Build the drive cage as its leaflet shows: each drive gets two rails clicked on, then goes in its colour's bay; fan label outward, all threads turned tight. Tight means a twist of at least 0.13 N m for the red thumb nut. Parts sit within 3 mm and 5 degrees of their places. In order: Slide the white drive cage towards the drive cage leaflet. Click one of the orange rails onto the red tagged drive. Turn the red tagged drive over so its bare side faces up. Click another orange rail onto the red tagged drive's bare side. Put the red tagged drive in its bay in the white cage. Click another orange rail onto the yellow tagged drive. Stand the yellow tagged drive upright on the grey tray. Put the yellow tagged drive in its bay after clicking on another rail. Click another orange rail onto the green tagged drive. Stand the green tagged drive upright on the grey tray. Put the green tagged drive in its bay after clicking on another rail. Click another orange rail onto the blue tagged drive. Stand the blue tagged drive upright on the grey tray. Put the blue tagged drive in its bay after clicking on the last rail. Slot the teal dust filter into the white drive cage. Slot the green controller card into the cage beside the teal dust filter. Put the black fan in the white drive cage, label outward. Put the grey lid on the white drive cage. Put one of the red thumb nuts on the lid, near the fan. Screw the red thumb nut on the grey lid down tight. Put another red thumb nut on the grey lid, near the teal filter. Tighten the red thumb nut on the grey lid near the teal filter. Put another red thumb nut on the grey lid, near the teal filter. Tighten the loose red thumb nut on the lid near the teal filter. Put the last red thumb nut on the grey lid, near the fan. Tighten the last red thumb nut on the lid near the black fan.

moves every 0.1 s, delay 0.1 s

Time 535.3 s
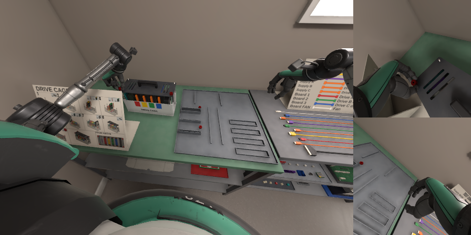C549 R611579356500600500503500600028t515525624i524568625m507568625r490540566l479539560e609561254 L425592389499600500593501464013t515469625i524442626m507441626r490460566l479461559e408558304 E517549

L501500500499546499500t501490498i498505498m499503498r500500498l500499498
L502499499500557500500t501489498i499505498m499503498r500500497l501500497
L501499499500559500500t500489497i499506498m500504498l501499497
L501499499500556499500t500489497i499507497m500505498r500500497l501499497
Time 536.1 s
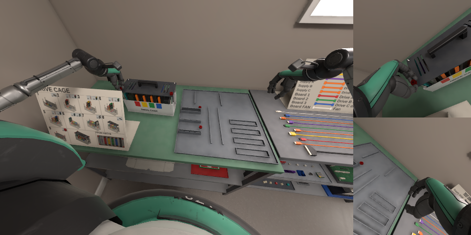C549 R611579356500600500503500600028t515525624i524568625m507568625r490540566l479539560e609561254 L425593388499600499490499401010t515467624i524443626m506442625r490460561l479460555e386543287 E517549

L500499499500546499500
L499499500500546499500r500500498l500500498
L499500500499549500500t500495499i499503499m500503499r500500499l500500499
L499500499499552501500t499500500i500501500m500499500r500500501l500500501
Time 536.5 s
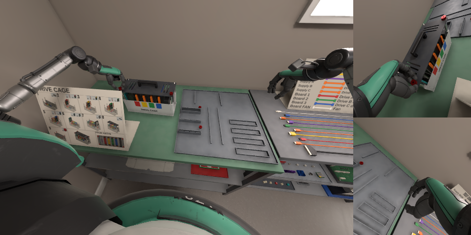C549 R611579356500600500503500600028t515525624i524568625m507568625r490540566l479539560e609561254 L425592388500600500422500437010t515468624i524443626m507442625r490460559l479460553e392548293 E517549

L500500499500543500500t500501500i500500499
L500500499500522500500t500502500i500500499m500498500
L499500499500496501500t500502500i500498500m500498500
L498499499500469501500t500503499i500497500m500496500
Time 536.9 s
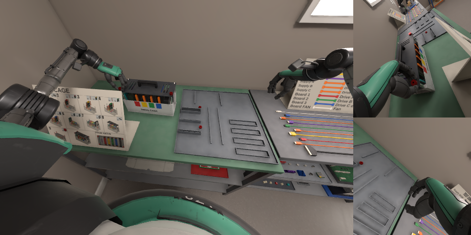C549 R611579356500600500503500600028t515525624i524568625m507568625r490540566l479539560e609561254 L425592388501600500401501489013t515469625i524442625m507441625r490460559l478460553e406549307 E517549

L499497499500454500500t500505500i500491500m500494500r500500502l500500502e459499459
L501496499501451500500t500503500i500491500l501501504
L502498500501452500500t500501500i499493500
L502499501502453499500t500499500i499499500r500500502l501501504
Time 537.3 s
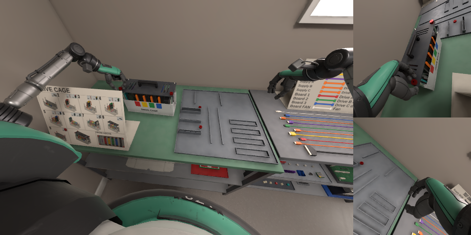C549 R611579356500600500503500600028t515525624i524568625m507568625r490540566l479539560e609561254 L425592388499600499422498437024t515474624i524434625m507435625r490460561l478460555e392548294 E517549

L502500500502454499500r500500502l500500502
L503500500501454499500i500502500r500500502l500500502e497502494
L502500500501450500500r500500502e508520504
L499500500501445500500t500497500i500502500m500503500r500500502
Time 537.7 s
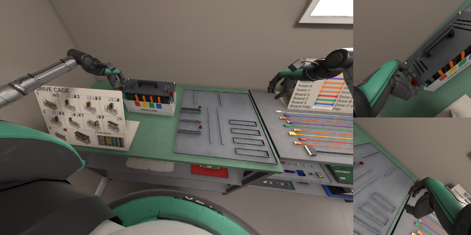C549 R611579356500600500503500600028t515525624i524568625m507568625r490540566l479539560e609561254 L425592388500600499481499402025t515473624i523433625m507434625r490460564l479461559e386544287 E517549

L498499501501442500500t500495500i500505500m500505500r500500502
L499500501500441500500i500505500
L500501501500440500500t500496500i500505500m500505500
L501502500500444501500t500501500i500505500m500505500
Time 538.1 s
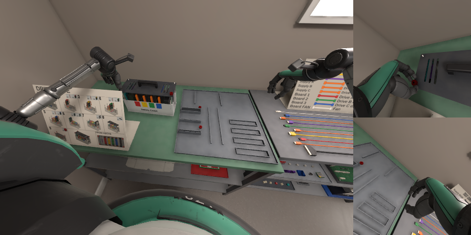C549 R611579356500600500503500600028t515525624i524568625m507568625r490540566l479539560e609561254 L425592389501600500552500415018t515470624i523436625m507438625r490460566l479461560e396555295 E517549

L501501499499465502500t501500500i500505500m500505500
L501501499499492501500i500505500m500505500
L500501499499523500500i500506500m500500499
L500500499498547500500t500498500i500503500m500502499e462486473
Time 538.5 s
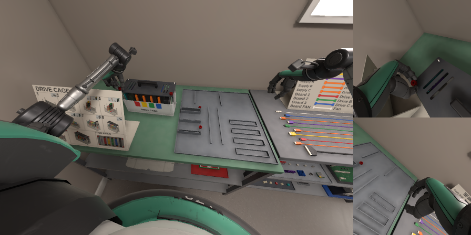C549 R611579356500600500503500600028t515525624i524568625m507568625r490540566l479539560e609561254 L425592389500600501592500461014t515470625i524442626m507442626r490460566l479461560e408560303 E517549

L502500499499557500500t500493498i499502498m499503498r500500499
L502499499499559500500t500488496i499504497m499506498r500500497l500500498
L502499499499559500500t501485496i498507497m499507498l501500497
L502498499500557499500t500488496m500507497r500500497e478473482
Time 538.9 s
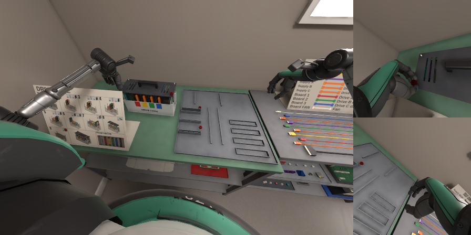C549 R611579356500600500503500600028t515525624i524568625m507568625r490540566l479539560e609561254 L425593389499600499538499408011t515468624i524442625m506443625r490460565l479461559e393553292 E517549

L502498499500552498500t500489497i498509497r500500497l501499497
L501498500500548498500r500500497
L501498500500546499500r500500497l500500498
L500498499500547499500r500500497l500500498
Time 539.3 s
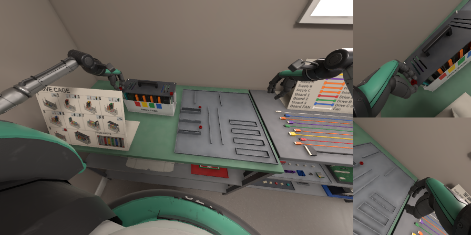C549 R611579356500600500503500600028t515525624i524568625m507568625r490540566l479539560e609561254 L425593388499600499469499405010t515467624i524443626m506443625r490460562l479460556e388546287 E517549

L499499499500549499500
L499500499499551500500r500499498l500499498
L499500499499552500500
L500499499500538500500
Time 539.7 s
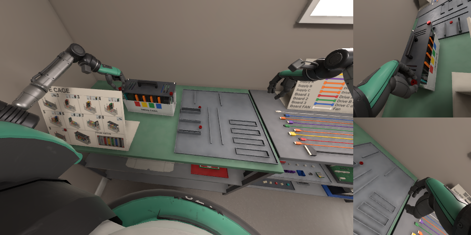C549 R611579356500600500503500600028t515525624i524568625m507568625r490540566l479539560e609561254 L425593388500600500409500458010t515468624i524443625m506443625r490460558l479460553e398552299 E517549

L500499499500517500500m500506498r499499499l500499498
L499499498i499507498m500505499
Lt500492498i499506498m500503499r500499499
Li499505498r500499499
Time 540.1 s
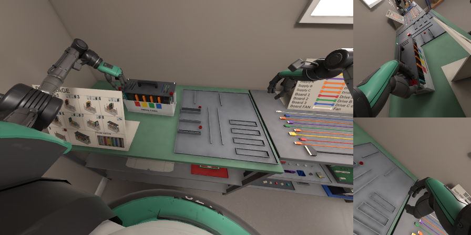C549 R611579356500600500503500600028t515525624i524568625m507568625r490540566l479539560e609561254 L426592388500600500400500492010t515468624i524443625m506443626r490459557l478459551e407549308 E517549

L499500499500499501500t500497499i499502499m500502499
L499500499500498501500t501500500i500499500m500501500r500500501
L499499499500498500500t500501500i500499500m500499500r500501501l500500501
Lt500501500i500498500m500498500
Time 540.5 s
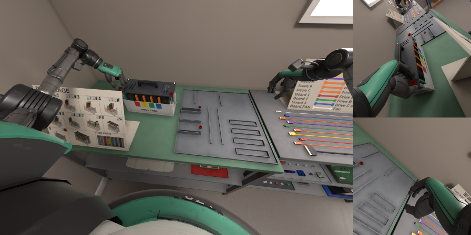C549 R611579356500600500503500600028t515525624i524568625m507568625r490540566l479539560e609561254 L425593388500600500400500491011t514469624i524443625m506443626r490458556l478459551e407549307 E517549

L499500500500484500500t500502500i500498500
L499499500500463501500t500504500i500496500m500497500e465507465
L500497499501452500500t500505500i500492500m500492500r500500502l501502502
L501497499502450499500t500502500i499492499m500492499r500499504l500501503
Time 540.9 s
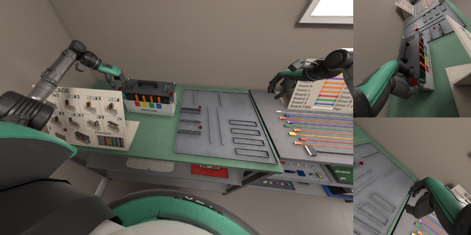C549 R611579356500600500503500600028t515525624i524568625m507568625r490540566l479539560e609561254 L425593388499600499407498464017t514471624i524439626m506440626r490459557l478459552e399551300 E517549

L502497500502451499500i499496500m500495499r500501506l501502504
L503498501501452499500m500499500r500501503l500501505
L503500500501454499500i500501500r500500502e491493489
L503500500501453500500m500501500r500500502e502512497
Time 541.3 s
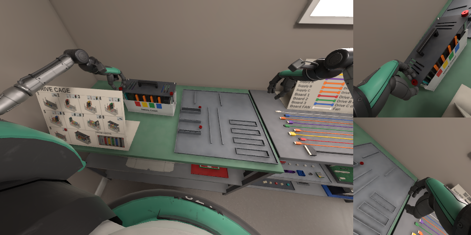C549 R611579356500600500503500600028t515525624i524568625m507568625r490540566l479539560e609561254 L425592389499600499455499410026t514474624i523433626m506433625r490460563l479461556e388546288 E517549

L501500500501448500500l501500502
L499500501501444500500t500494500i500504500m500506500r500500503
L498499501501442500500m500505500
L499500501500440501500i500504500m500505500
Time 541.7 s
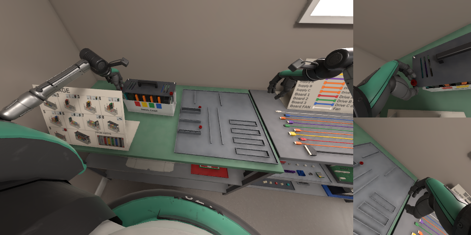C549 R611579356500600500503500600028t515525624i524568625m507568625r490540566l479539560e609561254 L425592388500600499520499402025t515473624i524434625m506434625r490460564l479461559e391553290 E517549

L500501500500440501500t500495500i500505500m500506500
L502501500500452501500t501499500
L501501500499476501500i500505500m500506500
L500501500499504501500i500505500m500501499
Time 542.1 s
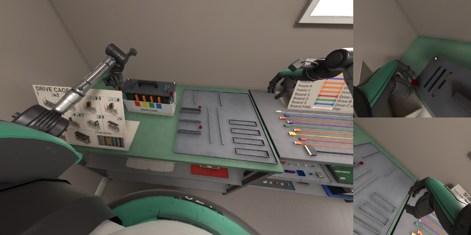C549 R611579356500600500503500600028t515525624i524568625m507568625r490540566l479539560e609561254 L425592389501600501591500458013t513469625i524440625m506441626r490459566l479461560e408562302 E517549

L500501499499533500500i500505500
L501500499499552500500i500505500e458486470
L502499499499559500500t500493498i500502499m500504499
L502499499499559500500t500488497i499504498m500506498r500500498l500500498
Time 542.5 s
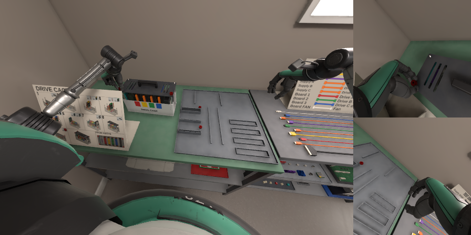C549 R611579356500600500503500600028t515525624i524568625m507568625r490540566l479539560e609561254 L425592389500600500568500427013t515470625i524443626m506442625r490459566l479461560e400559296 E517549

L502499499499558499500t500484495i498506497m499508497r500500497l500500497
L502498499500556499500t500486496i498507497l501500497e481475485
L501498500500552499500r500500497l501500497
L500498500500549499500m500509496r500500497
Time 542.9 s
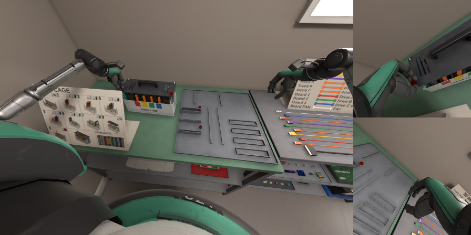C549 R611579356500600500503500600028t515525624i524568625m507568625r490540566l479539560e609561254 L425593388499600499489499401009t515467624i524444625m506442626r490460563l479461557e388549287 E517549

L499498500500548499500l500500498
L499499500500548499500m500508497r500500497l500500498
L499500500499549499500t500493498i499504499m500504498r500500499l500500499
L498500500499552499500t499499500i500501500m499500500r500500501l500500501
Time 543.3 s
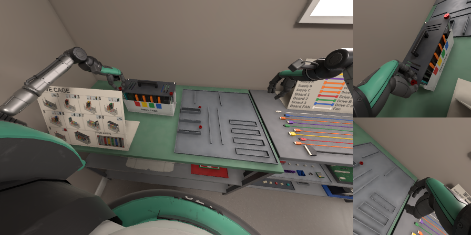C549 R611579356500600500503500600028t515525624i524568625m507568626r490540566l479539560e609561254 L425593388499600500431499427009t516467625i524444625m506443625r491460561l479461555e393552292 E517549

L499500500499547500500t499501500i500499500m500499500
L500500499499527500500t499502500m500498500
L500500499499501500500t499502500i499499499m500497500
L499499499500474501500t499502500i500498500m500497500
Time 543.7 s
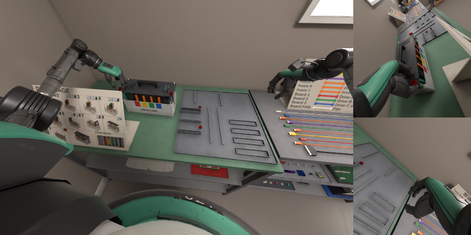C549 R611579356500600500503500600028t515525624i524568625m507568625r490540566l479539560e609561254 L425593388500600500401500490013t516469625i524441626m506442626r491460561l479461555e407550307 E517549

L499497499500456501500t499506500i500492500m500493500r500500502l500500502
L500496499501450500500t500504500i500491500e461497459
L502497500501450499500t500501500
L503499500501451499500i500498500r500500502l500500502
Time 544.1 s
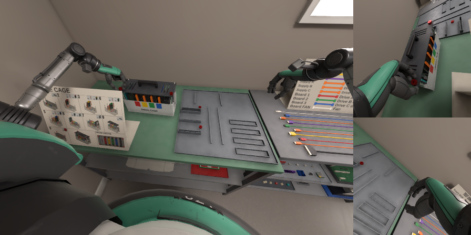C549 R611579356500600500503500600028t515525624i524568625m507568626r490540566l479539560e609561254 L425592389499600499420499439024t515474625i524435626m506435626r491460563l479461557e394552294 E517549

L503500501501453500500i500501500e489498484
L503500501501453500500r499500502l500500502e504521493
L501500501501447500500e513528502
L498500500501442500500t500495500i500504500m501504500
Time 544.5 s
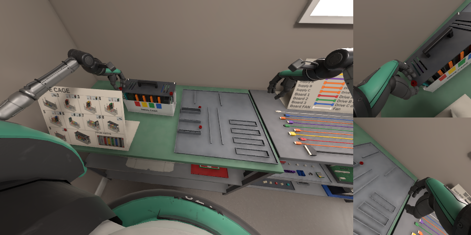C549 R611579356500600500503500600028t515525624i524568625m507568625r490540566l479539560e609561254 L426592388500600499480499402025t515473625i524433625m506434626r490460565l479461559e389552287 E517549

L498499500501440500500t500494500i500505500m501506500r500500501
L499500501501440501500t500494500i500505500
L499501501500440501500t500494500i500506500m500506500
L500501500499446501500t500499499i500505500m500506500
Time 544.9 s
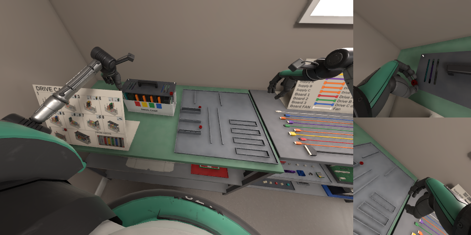C549 R611579356500600500503500600028t515525624i524568625m507568626r490540566l479539560e609561254 L425592389501600500563500423016t515469625i524438626m507439626r490460566l478461559e400562295 E517549

L501501500499468501500t501498499i500506500m500506500
L501501500499495501500i500506500m500501499
L501501500499525501500i500506500
L501501499499548500500t502494499i499502499m499505498
